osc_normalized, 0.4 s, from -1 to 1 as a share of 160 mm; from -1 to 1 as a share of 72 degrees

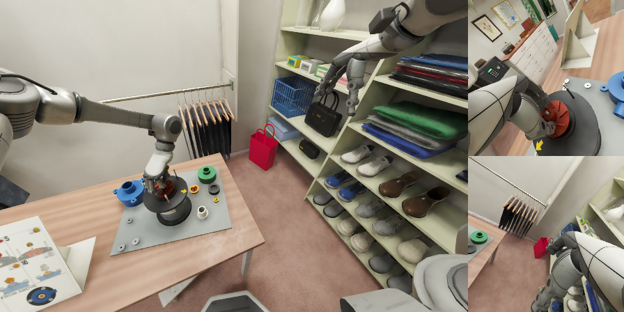R 499 -324 527, 0 0 -100, 100 0 0, 104, tips 9 -10 133, 25 112 135, 7 113 135, -11 113 131. L 542 215 206, 0 0 -100, 89 -46 0, 36, tips 15 -26 134, 26 -80 135, 7 -76 135, -11 -45 68. Base. Camera 138 -13 698, 73 -10 -68, -13 -99 0

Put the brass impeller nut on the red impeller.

[0.000, 0.005, 0.001, 0.000, 0.000, 0.000, -1.00, 0.000, 0.000, 0.000, 0.000, 0.000, 0.000, 0.000, 0.000, 0.000, 0.000, 0.000, 0.000, 0.018, -0.223, 0.273, -0.002, 0.001, -0.075, 0.52, 0.006, -0.028, -0.006, -0.003, 0.016, -0.003, 0.000, 0.014, 0.000, 0.000, 0.004, 0.008, 0.000, 0.000, 0.000]
